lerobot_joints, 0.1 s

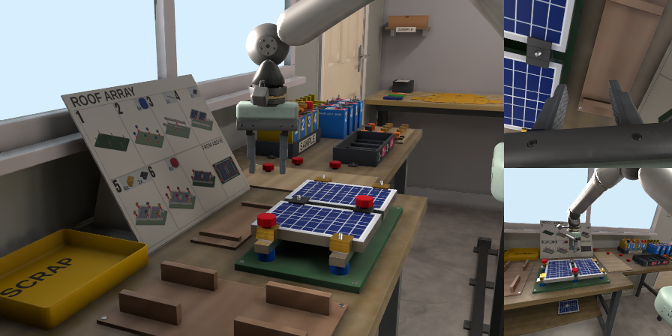R joints 42 46 -22 80 19 57 93, 386 -502 937, 1 0 -100, 32 -95 0, 46. Torso joints 532. Base. Camera 1302 -129 1197, -88 -39 -26, -40 92 -1
{"j1.pos": 41.6, "j2.pos": 45.7, "j3.pos": -22.3, "j4.pos": 80.4, "j5.pos": 19.1, "j6.pos": 57.4, "j7.pos": 93.1, "grip.pos": 42, "t1.pos": 532.4, "forward.pos": 0.0, "left.pos": 0.0, "turn_left.pos": 0.0}

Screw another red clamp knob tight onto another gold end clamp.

{"j1.pos": 49.8, "j2.pos": 43.8, "j3.pos": -17.4, "j4.pos": 83.6, "j5.pos": 14.8, "j6.pos": 54.7, "j7.pos": 67.5, "grip.pos": 42, "t1.pos": 532.4, "forward.pos": 0.2, "left.pos": -0.1, "turn_left.pos": 0.0}
